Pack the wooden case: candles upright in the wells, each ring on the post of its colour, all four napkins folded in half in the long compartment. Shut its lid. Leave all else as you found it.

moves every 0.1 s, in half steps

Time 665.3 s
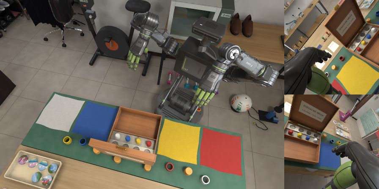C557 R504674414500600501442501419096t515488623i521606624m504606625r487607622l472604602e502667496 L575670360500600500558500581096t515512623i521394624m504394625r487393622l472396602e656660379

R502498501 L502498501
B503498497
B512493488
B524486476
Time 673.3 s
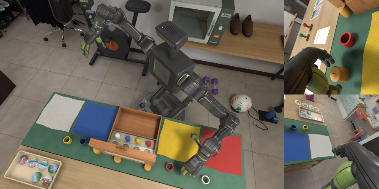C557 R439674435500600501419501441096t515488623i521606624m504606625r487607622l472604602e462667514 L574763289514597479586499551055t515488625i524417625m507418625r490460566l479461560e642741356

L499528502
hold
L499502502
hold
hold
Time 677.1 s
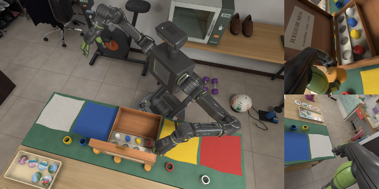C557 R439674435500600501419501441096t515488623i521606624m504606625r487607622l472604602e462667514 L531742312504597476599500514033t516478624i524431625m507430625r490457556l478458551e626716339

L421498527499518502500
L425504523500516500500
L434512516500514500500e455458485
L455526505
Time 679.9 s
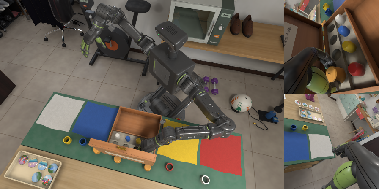C557 R439674435501600501419501441096t515488623i521606624m504606625r487607622l472604602e462667514 L514757315500597476600500501033t516478624i524431625m507430625r490457556l478458551e613708333

hold
hold
hold
Lt501491499i499505499m500504499
Lt501500500i500501500m500501500
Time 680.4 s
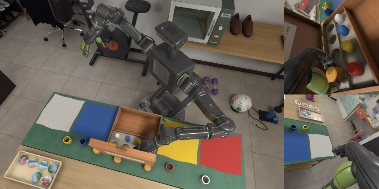C557 R439674435501600501419501441096t515488623i521606624m504606625r487607622l472604602e462667514 L514757315500597476600500501033t516478624i524431625m507430625r490457556l478458551e613708333

Lt500502500i500498500m500498500
Lt500504500i500496500m500496500
Lt499506500i500491500m500491500r500501502l500501501
Lm500493500r500504503l500501504
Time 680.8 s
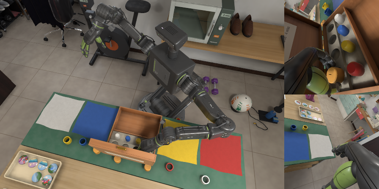C557 R439674435501600501419501441096t515488623i521606624m504606625r487607622l472604602e462667514 L514757315500597476600500501042t516483624i524426626m507425626r490457556l478459551e613708333

L500498500t500502500m500496500r500501505l500501503
Li500499500r500501503l501501505
Lt500499500r500499505l501501504
Ll501501504
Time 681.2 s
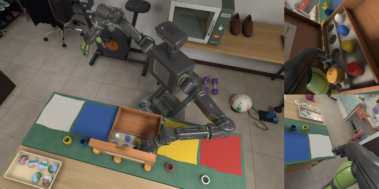C557 R439674435501600501419501441096t515488623i521606624m504606625r487607622l472604602e462667514 L514757315500597476600500501049t515485624i524421626m507421626r490459561l479460557e613708333

Lr500499503
Lr500500502
Ll500500501
L501490503r500501501
L500474504r500501501
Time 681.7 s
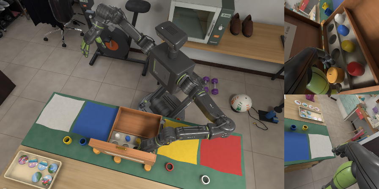C557 R439674435501600501419501441096t515488623i521606624m504606625r487607622l472604602e462667514 L514757315500597476600500501048t515485624i524422626m507421626r490459565l479461559e613708333

L504460505
L510456503502500501500
L528460501506500501500
L550468495510502503500
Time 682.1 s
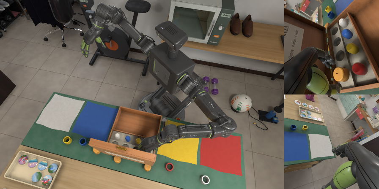C557 R439674435501600501419501441096t515488623i521606624m504606625r487607622l472604602e462667514 L516749316499597478600501501048t515485624i524422626m507421626r490460566l479461560e615708334

L566474491511502505500
L574478489513502506500
L576484483517500506500
L570494473522500506500
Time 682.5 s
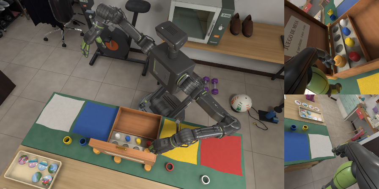C557 R439674435501600501419501441096t515488623i521606624m504606625r487607622l472604602e462667514 L532745313495599488600505501048t515485624i524422626m507421626r490460566l479461560e627718339

L566502465525500506500
L563506461526500507500
L560506459526500507500
L559506456528500508500
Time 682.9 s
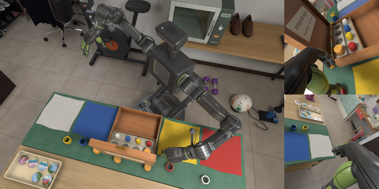C557 R439674435500600501419501441096t515488623i521606624m504606625r487607622l472604602e462667514 L546746305489599507599511502048t515485624i524422626m507421626r490460566l479461560e631723343

L541508452528500508500
L514512446527498505500
L490514440527498505500
L477514434526498507500
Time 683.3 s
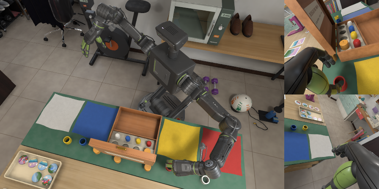C557 R439674435500600501419501441096t515488623i521606624m504606625r487607622l472604602e462667514 L550748295483595528599516506048t515485624i524422626m507421626r490460566l479461560e626718339

L474514435525496506500
L476512439523496505500
L471512452520498505500e397502465
L452514475513498506500e420522475
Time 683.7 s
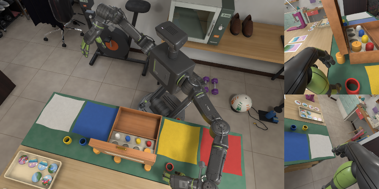C557 R439674435500600501419501441096t515488623i521606624m504606625r487607622l472604602e462667514 L544751282479587544598519510048t515485624i524422626m507421626r490460566l479461560e605712330

L439518496e450522486
L435514507e469516493
L437512515500498500500e482516496
L444510520e488516497
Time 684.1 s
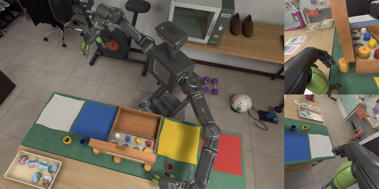C557 R439674435501600501419501441096t515488623i521606624m504606625r487607622l472604602e462667514 L530755283478586546597519511048t515485624i524422626m507421626r490460566l479461560e596716328

Re502504497 L451508519e489514498
Re500500500 L458504519e491512499
Re498496503 L464500518e494510499
L469500516
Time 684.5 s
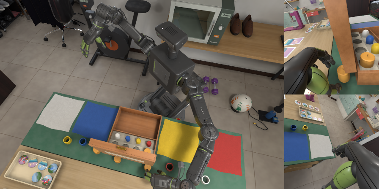C557 R439674435500600501419501441096t515488623i521606624m504606625r487607622l472604602e462667514 L521757286478586546597519512048t515485624i524422626m507421626r490460566l479461560e594719327

L477500514
hold
L497498505
hold
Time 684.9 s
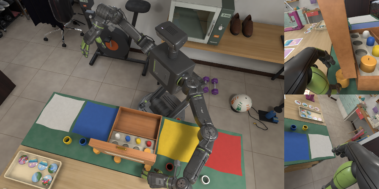C557 R439674435501600501419501441096t515488623i521606624m504606625r487607622l472604602e462667514 L517758288477586546597519512048t515485624i524422626m507421626r490460566l479461560e594720327

hold
L502496501
Lt500502500i499498500m500498500
L500500504t500505500i499496500m500496500
L497506510t500504500i500496500
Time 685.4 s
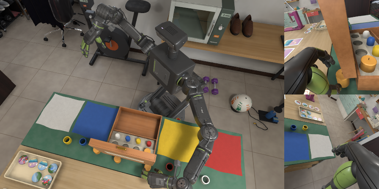C557 R439674435501600501419501441096t515488623i521606624m504606625r487607622l472604602e462667514 L517758288477586546597519512052t515486624i523420626m507419626r490460566l479461560e594720327

L497512512
L496516514
L495518516
L495516516
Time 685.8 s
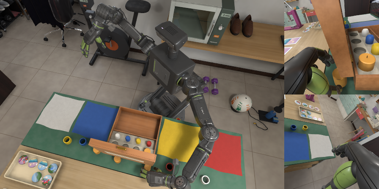C557 R439674435501600501419501441096t515488623i521606624m504606625r487607622l472604602e462667514 L516762291477586546597519512056t515489624i524418626m507417626r490460566l479461560e596721328

L495516516
L495518516
L496514514
L498510511
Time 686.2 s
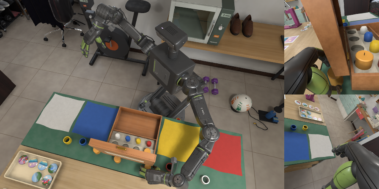C557 R439674435501600501419501441096t515488623i521606624m504606625r487607622l472604602e462667514 L515766293477586546597519512056t515489624i524417626m507417626r490460566l479461560e598722328

hold
hold
L501496503
hold
Lt500497500i500502500m500503500
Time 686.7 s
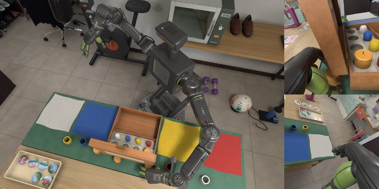C557 R439674435501600501419501441096t515488623i521606624m504606625r487607622l472604602e462667514 L515767294477586546597519512056t515489624i524418626m507417626r490460566l479461560e598723328

Lt500494500i500505500m500505500
Lm500505500
Lt500495500i500505500m500506500
Lt500496500i500506500m500506500
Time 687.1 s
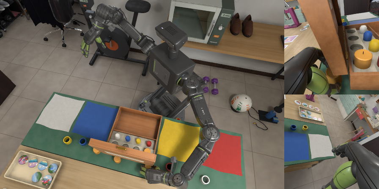C557 R439674435501600501419501441096t515488623i521606624m504606625r487607622l472604602e462667514 L515767294477586546597519512044t515482624i524423626m507424626r490460566l479461560e598723328

Lt500496500i500506500m500506500
Lt500496500i500506500m500506500
Lt500496500i500501500m500506500
Lt500499500i500502500m500501500
Lt500492499i499505499m499503499r500500499l500500499
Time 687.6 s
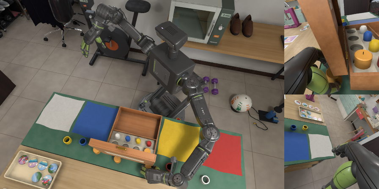C557 R439674435501600501419501441096t515488623i521606624m504606625r487607622l472604602e462667514 L515767294477586546597519512037t515480625i524427626m507429626r490460566l479461560e598723328

Lt501486497i499509498m499506497r500500497l501500497
Lt501482496i499509498m499508497
Lm500508497r500500497l501499497
Lt501482496i499510498m500509498r500500497l501500497
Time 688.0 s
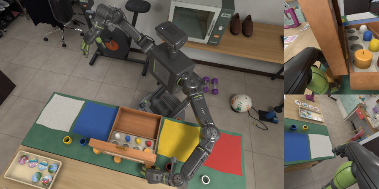C557 R439674435501600501419501441096t515488623i521606624m504606625r487607622l472604602e462667514 L515767294477586546597519512034t515479624i524429625m506430625r490460563l479461557e598723328

Ll500500498
Lr500500497l500500498
hold
Lr500499497l500499498
L503494495
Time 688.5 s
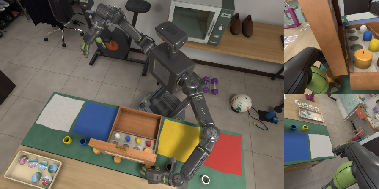C557 R439674435501600501419501441096t515488623i521606624m504606625r487607622l472604602e462667514 L515767294477586546597519512034t515479624i524429625m506431626r491460559l479460553e598723328

L512488484
L524486475r499499499l500499498
L537486471
L546484470
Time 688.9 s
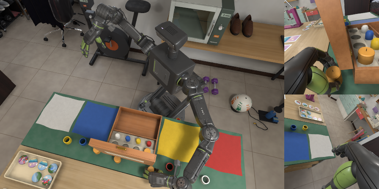C557 R439674435501600501419501441096t515488623i521606624m504606625r487607622l472604602e462667514 L520765289477586546597519512034t515479625i524430625m506431626r490458557l478459551e597722328

L554480472500498500500m500508497r500499499
L559466480498492499500
L560452490498488499500
L560444501500484500500
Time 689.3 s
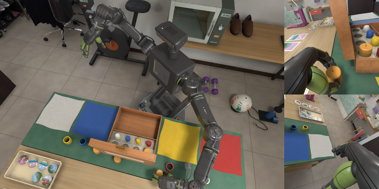C557 R439674435501600501419501441096t515488623i521606624m504606625r487607622l472604602e462667514 L532758284475586544597519517034t515479625i524430625m506431625r490458556l478459551e603721329

L558444509500482500500
L551448528500480500500
L542454551500478500500
L536458564500476500500
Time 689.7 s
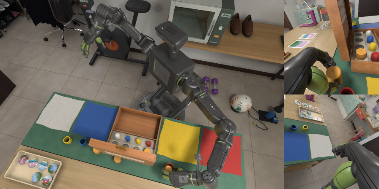C557 R439674435501600501419501441096t515488623i521606624m504606625r487607622l472604602e462667514 L543748289469586540593519531034t515479625i524430625m506431625r490458556l478459551e622718337

L533460569502476501500
L515468572502478501500
L491476572500478500500
L472484572500480500500
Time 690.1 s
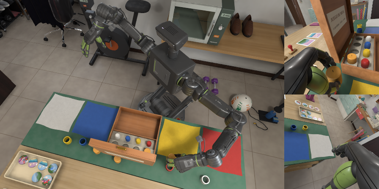C557 R439674435500600501419501441096t515488623i521606624m504606625r487607622l472604602e462667514 L546741303462586533586520547034t515479625i524430625m506431625r490458556l478459551e639719349

L462488575502480501500
L454492568501478498500
L446494561501476498500
L444496550502478501500
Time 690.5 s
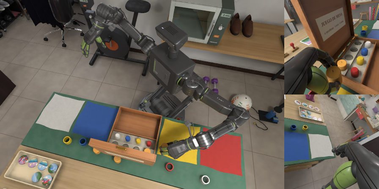C557 R439674435500600501419501441096t515488623i521606624m504606625r487607622l472604602e462667514 L537740317457587527577519561034t515479625i524430625m506431625r490458556l478459551e643717353

L444498538502480501500
L453498528500482500500
L464496520500486500500
L477498514500492500500
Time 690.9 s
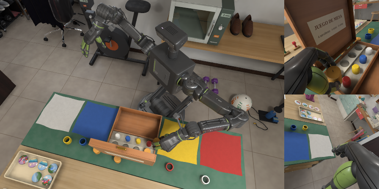C557 R439674435500600501419501441096t515488623i521606624m504606625r487607622l472604602e462667514 L527739324454586521569519570034t515479625i524430625m506431625r490458556l478459551e639716349

L491498506500496500500
hold
L500498500
hold
hold
